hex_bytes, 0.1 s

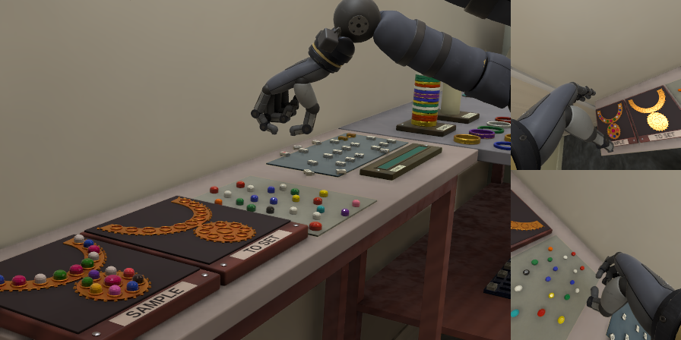R 57 270 1266, 0 100 0, -94 0 33, 9, tips 17 30 106, 18 64 108, 6 44 74, -10 40 66, -22 39 59. L -75 -6 886, 0 100 0, 95 0 -31, 96, tips 15 12 123, 21 -106 124, 4 -106 125, -13 -107 122, -28 -104 102. Camera 360, 1 25 97, 100 -4 0

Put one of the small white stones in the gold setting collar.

8007FD8EE800800800E7B800800800800800800800800800800800800800800800800800800800800800000800800800800800800800800800800800800800800800
